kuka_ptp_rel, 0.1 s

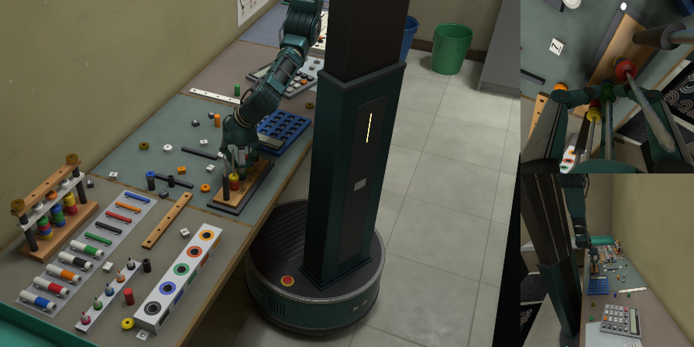R joints -121 15 64 -40 -82 -83, -51 358 69, 0 0 -100, -86 -50 0, 21, tips 0 -18 151, 17 10 151, -17 10 151. Torso joints 829. Base. Camera -1043 1000 1008, 63 -45 -63, -58 -82 0

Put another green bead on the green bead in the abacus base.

GRIP(8.6)
SET_thumb({thumb_x 0.0, thumb_y -3.5, thumb_z 1.0})
SET_index({index_x 4.6, index_y 2.5, index_z 2.0})
SET_middle({middle_x -4.6, middle_y 2.5, middle_z 2.0})
